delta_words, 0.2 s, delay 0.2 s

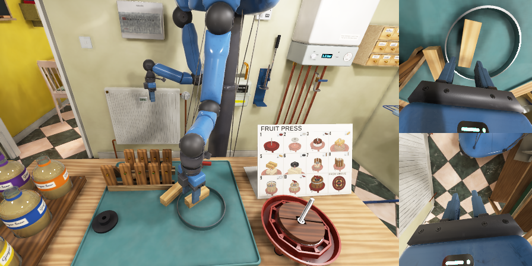R -305 496 1217, 0 100 0, 41 0 -91, 30. L -7 554 461, 0 100 0, 65 0 -76, 45. Base. Camera 617, 2 53 85, 100 -5 0

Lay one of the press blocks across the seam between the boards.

R down 1 tipaway 0 L down 15 away 2 tipaway 0 B500500500
